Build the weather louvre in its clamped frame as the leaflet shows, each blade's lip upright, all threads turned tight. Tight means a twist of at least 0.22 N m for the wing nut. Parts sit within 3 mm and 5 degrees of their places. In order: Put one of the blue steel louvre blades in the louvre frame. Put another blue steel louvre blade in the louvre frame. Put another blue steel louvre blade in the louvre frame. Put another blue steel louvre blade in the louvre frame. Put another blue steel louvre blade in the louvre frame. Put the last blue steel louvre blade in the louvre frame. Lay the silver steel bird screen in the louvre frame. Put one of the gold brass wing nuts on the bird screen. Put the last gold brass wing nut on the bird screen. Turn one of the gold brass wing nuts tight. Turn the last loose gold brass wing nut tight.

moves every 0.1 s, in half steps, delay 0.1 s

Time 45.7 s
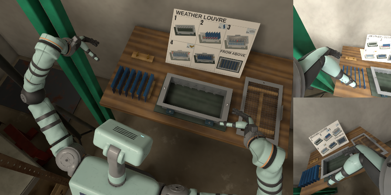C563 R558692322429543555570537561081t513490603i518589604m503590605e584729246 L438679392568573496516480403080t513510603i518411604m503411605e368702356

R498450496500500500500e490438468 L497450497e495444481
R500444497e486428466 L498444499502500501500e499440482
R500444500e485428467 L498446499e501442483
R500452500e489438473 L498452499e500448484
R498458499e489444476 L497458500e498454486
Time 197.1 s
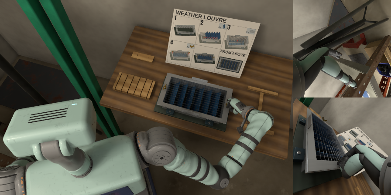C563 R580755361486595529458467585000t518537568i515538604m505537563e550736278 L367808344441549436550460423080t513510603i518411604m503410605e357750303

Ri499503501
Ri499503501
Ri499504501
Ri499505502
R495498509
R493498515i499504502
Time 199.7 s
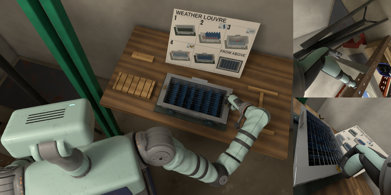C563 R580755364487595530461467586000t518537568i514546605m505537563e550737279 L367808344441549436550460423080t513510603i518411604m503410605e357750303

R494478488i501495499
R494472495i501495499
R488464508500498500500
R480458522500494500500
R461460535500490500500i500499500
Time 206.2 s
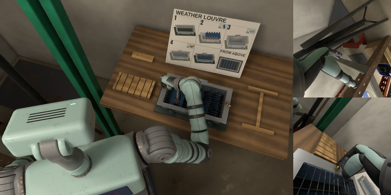C563 R506756394475595521429468562000t518537568i515537603m505537563e541747305 L367808344441549436550460423080t513510603i518411604m503410605e357750303

R535496495i499503501e506496492
R529496480i499502500
R518496468i499502500
R502496463
R485496465i500497499
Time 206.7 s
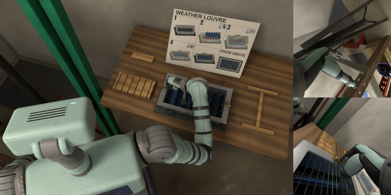C563 R512756389476595521429468562000t518537568i514545606m505537563e543746299 L367808344441549436550460423080t513510603i518411604m503410605e357750303

R470496476i501496499
R462496490i501495498
R462496505i501495498
R471496520i500497499e486512527
R486498530i500497499
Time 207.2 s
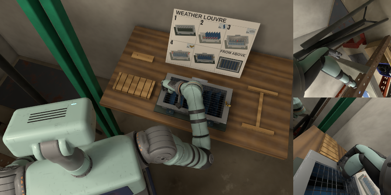C563 R505756389476595521429468562000t518537568i516534601m505537563e540748300 L367808344441549436550460423080t513510603i518411604m503410605e357750303

R502498532i500499500
R517498527i500499500
R530498517
R538498500
R535498485
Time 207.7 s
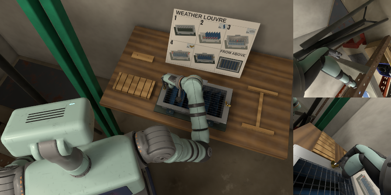C563 R510756394475595521429468563000t518537568i515536603m505537563e542747305 L367808344441549436550460423080t513510603i518411604m503410605e357750303

R524498470
R507496462
R488496464e493506471
R473496473i500499500e487510482
R469496490i499503502
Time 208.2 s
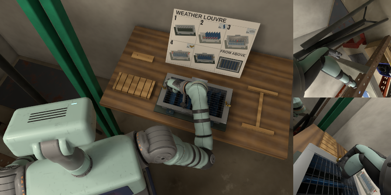C563 R510756386476595522429467563000t518537568i516533602m505537563e542747297 L367808344441549436550460423080t513510603i518411604m503410605e357750303

R469498506500500500500
R481498508i500502501
hold
R498494496
Ri499502501
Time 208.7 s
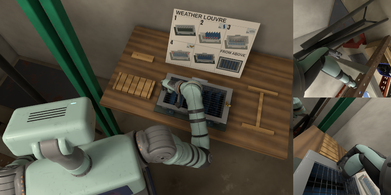C563 R506756388476595521429468563000t518537568i515538604m505537563e540748299 L367808344441549436550460423080t513510603i518411604m503410605e357750303

R497496497
R492498507
R487498513500502500500
R489496514
R494496511500502500500
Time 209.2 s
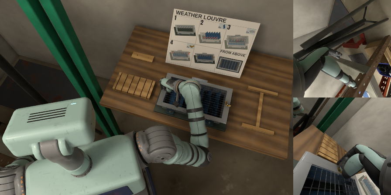C563 R504756390476595522430468563000t518537568i515539604m505537563e540749301 L367808344441549436550460423080t513510603i518411604m503410605e357750303

R497496507
R499496507501502498500
R504496508501504498500
R505496509
R508496506502502501500
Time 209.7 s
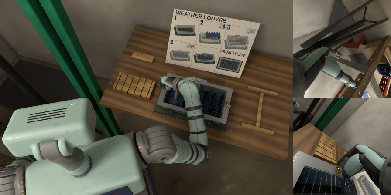C563 R504756393477595522431468565000t518537568i515538604m505537563e539749303 L367808344441549436550460423080t513510603i518411604m503410605e357750303

R510496503i500503501
R512498502500502500500
R513496500i499503501
R508496499500502500500i499503501
Ri499503501e494504501
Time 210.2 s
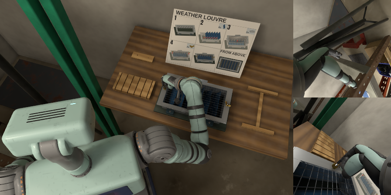C563 R507756394476594523432467566000t518537568i514541605m505537563e540748303 L367808344441549436550460423080t513510603i518411604m503410605e357750303

hold
R501496498
Ri500499500
R494496498i500498499
R490494500
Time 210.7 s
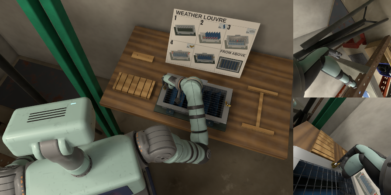C563 R507756394476594523432467566000t518537568i514542605m505537563e539749304 L367808344441549436550460423080t513510603i518411604m503410605e357750303

R493486499
R497474497
R498466496
R497464495500498500500
R493472489500494500500
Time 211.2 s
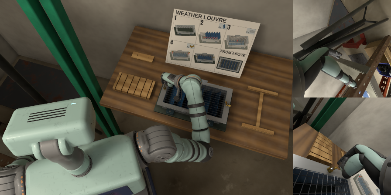C563 R506749394476595522432467566000t518537568i514541604m505537563e543746306 L367808344441549436550460423080t513510603i518411604m503410605e357750303

R493486487500490500500
R495492491
hold
hold
R524500486e500502484
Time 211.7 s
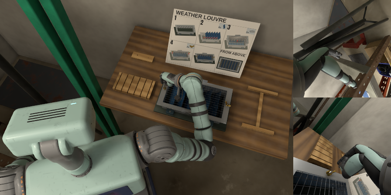C563 R505748392475595521429467563000t518537568i514541604m505537563e545744306 L367808344441549436550460423080t513510603i518411604m503410605e357750303

R546504475
R532512482
R509518492
R500524497501500498500
R498524499
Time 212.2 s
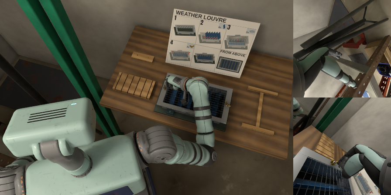C563 R512752389475594522429467562000t518537568i514541604m505537563e544746300 L367808344441549436550460423080t513510603i518411604m503410605e357750303

R498516496
R496510492
R489504486
R480498484
R473496491
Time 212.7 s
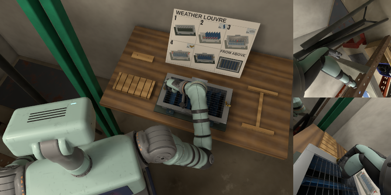C563 R509756387476595522429467563000t518537568i515539604m505537563e541747297 L367808344441549436550460423080t513510603i518411604m503410605e357750303

R469496500i500503501e487510510
R478496502i499503501
hold
hold
hold
